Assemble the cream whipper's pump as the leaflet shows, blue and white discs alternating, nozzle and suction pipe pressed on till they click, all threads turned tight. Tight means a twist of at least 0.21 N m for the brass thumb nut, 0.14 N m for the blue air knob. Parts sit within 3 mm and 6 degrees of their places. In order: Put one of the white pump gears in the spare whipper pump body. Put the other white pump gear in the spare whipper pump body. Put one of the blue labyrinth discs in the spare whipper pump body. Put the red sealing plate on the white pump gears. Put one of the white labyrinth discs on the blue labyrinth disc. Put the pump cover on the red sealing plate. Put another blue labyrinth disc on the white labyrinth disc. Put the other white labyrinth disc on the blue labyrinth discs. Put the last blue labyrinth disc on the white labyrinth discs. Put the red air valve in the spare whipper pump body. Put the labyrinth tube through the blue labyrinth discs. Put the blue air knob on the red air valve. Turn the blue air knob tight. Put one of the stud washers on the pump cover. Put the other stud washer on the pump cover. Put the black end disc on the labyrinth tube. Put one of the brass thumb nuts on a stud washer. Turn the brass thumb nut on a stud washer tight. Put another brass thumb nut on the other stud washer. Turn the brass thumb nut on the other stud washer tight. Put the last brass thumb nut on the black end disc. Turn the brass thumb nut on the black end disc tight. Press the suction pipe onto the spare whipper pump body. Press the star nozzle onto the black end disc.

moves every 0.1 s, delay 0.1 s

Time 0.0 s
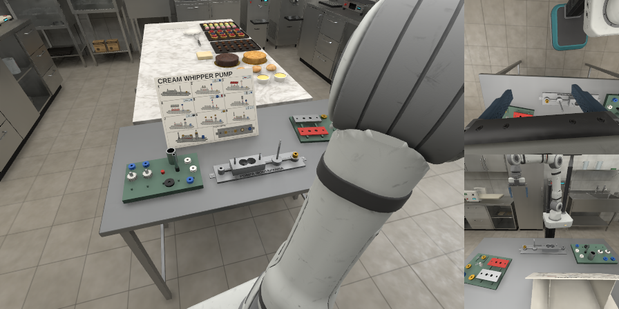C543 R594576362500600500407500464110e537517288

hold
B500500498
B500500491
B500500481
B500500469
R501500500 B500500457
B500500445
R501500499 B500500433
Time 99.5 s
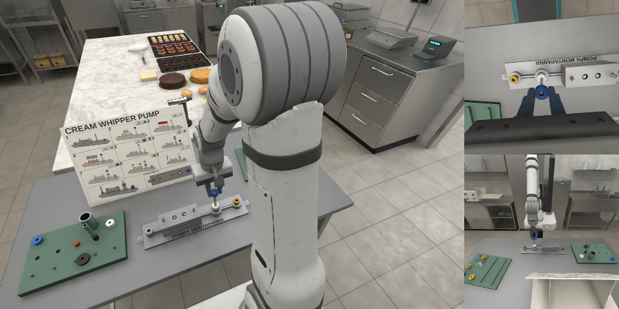C543 R490648362500600500407500464024e514520304

R500505500
R500505500
R500506500
R500506500
R500505500
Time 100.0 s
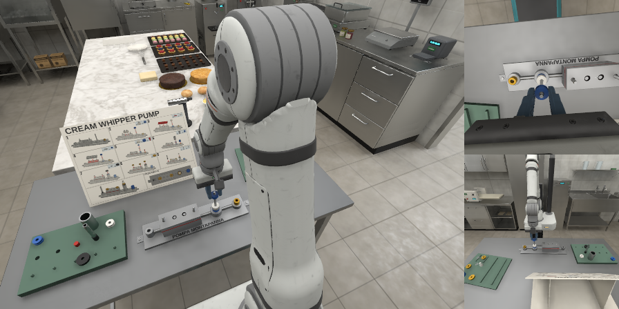C543 R489651362500600500407500464024e513521306

R500505500
R500505500
R500505500
R500505499
hold
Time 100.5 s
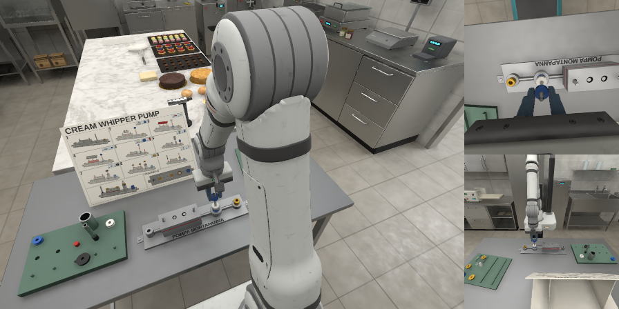C543 R489654362500600500407500464024e513522308

R500501500
R500500500
hold
R500502500
R500509500
R500516500
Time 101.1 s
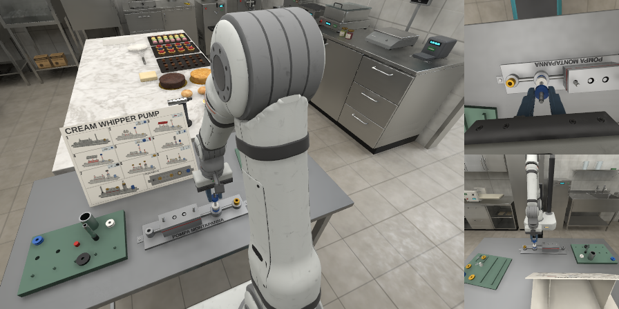C543 R489655362500600500407500464024e512522310

R500517500
R500514500
R500509500
R500507499
R500506500
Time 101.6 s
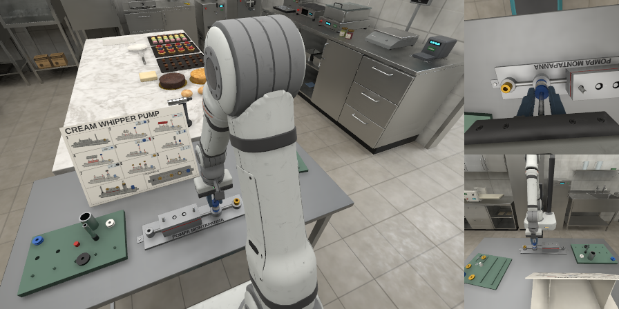C543 R489662362500600500407500464024e510525315

R500505500
R500503500
hold
hold
R500500500500500500511
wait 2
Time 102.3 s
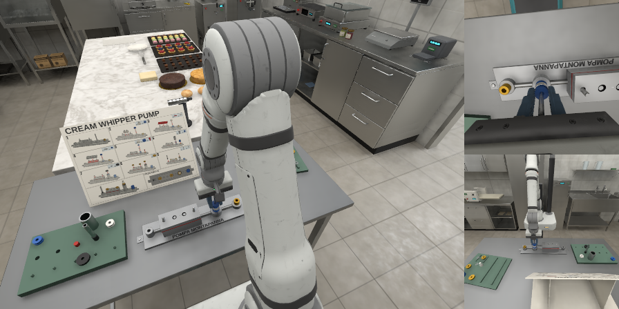C543 R489663362500600500407500464024e509526316

hold
hold
hold
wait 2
R500493500
R500483500
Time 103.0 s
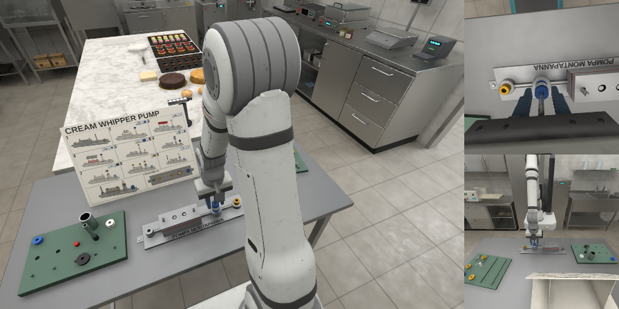C543 R490663362500600500407500464035e510525315

R500469499
R500457499500500500503
R495451499
R488453498500501500500
R473469496500507500500
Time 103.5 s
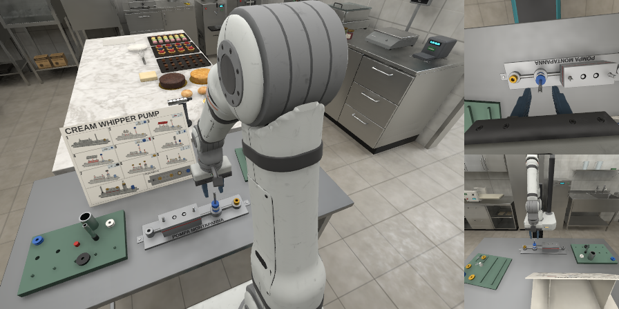C543 R487642361500600500407500464038e515519299

R460488494500513500500
R451503493499516500500
R448509492499516500500
R448512491500515501500
R447513491500514501500
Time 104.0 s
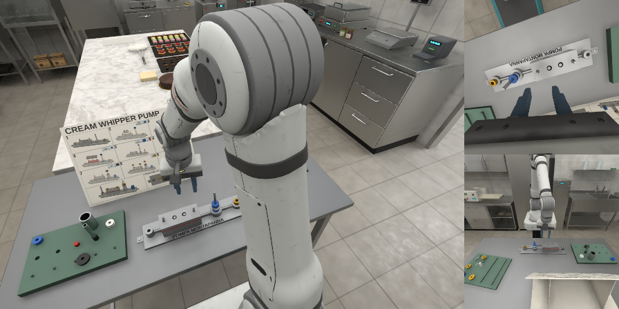C543 R463641357501600500401501489038e506521302

R447512492500515501500
R447512493500515501500
R448512492500515501500
R448513492500515500500
R447513492500515500500
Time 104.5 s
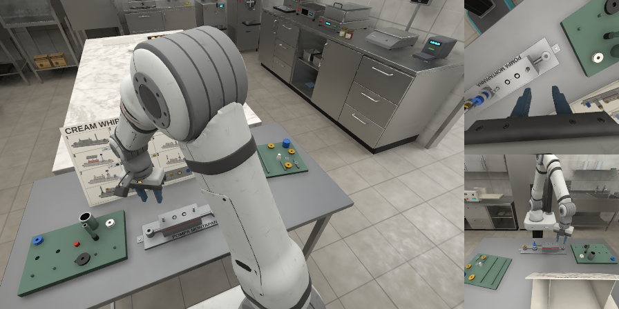C543 R436648353501600500401501516038e490528307

R447512492500514501500
R448511492500514501500
R449511492500515501500
R452513492500515501500
R458513493500513501500
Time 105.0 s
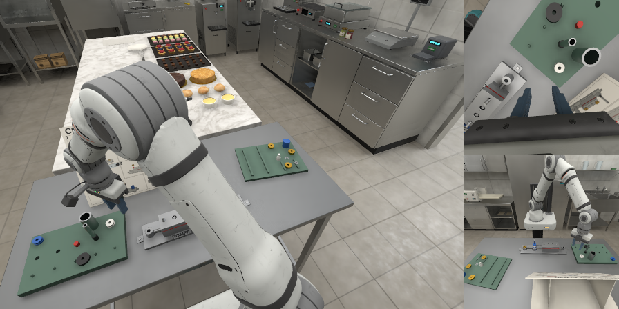C543 R409654349501600500409500541038e472538309

R472514495500508501500
R485513498
R494509499
hold
R500500500500500500500
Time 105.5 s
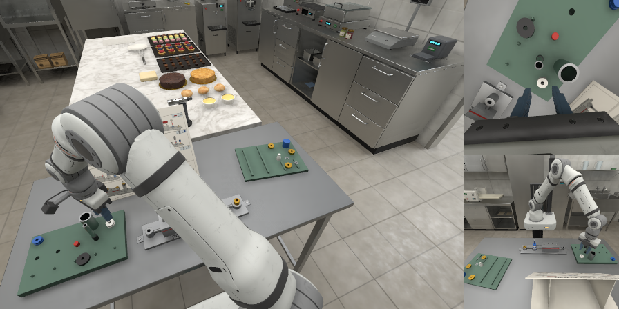C543 R401659347500600500412500548038e466544310

hold
hold
R500508500
R500517501
R500525501
R500526502
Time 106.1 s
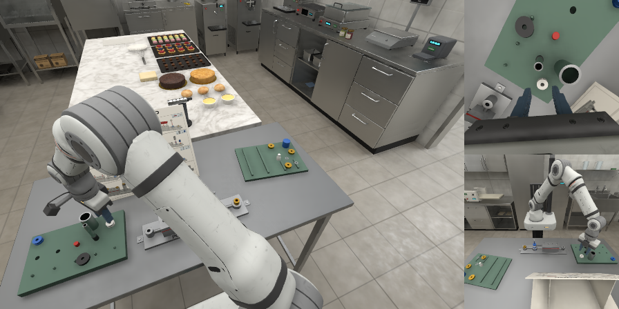C543 R401664348500600500412500548038e463547312

R500522501
R500516500
R500508499
hold
hold
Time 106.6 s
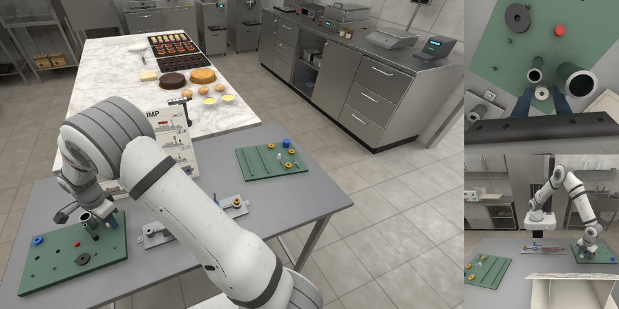C543 R401672348500600500412500548038e461550314

R500500500500500500480
hold
hold
hold
hold
